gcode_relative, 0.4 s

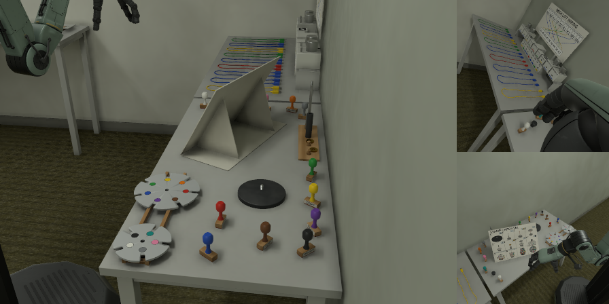R 515 173 383, 8 4 -100, 100 -3 8, 115, tips 19 -13 148, 27 125 149, 5 126 150, -16 126 145. Base. Camera -180 -1345 728, 55 69 -47, 78 -63 0

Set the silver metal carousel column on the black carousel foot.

M100 (base) 98.7 0.0 0.0
